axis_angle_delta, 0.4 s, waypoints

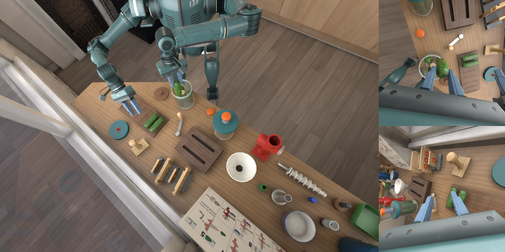R 586 -208 180, 56 39 -73, -4 -87 -49, 44. L 473 -7 249, 14 -1 -99, 48 -87 8, 29. Base. Camera 906 170 885, -33 -15 -93, -7 99 -14

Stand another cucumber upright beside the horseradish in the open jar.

right position: -1.9 -1.6 -1.7; rotation: -0.69 -0.42 0.58 17.5
left position: -1.5 0.9 -0.6; rotation: 0.46 0.52 -0.72 6.5; gripper: 2.5
base: 0.0 0.0 0.0
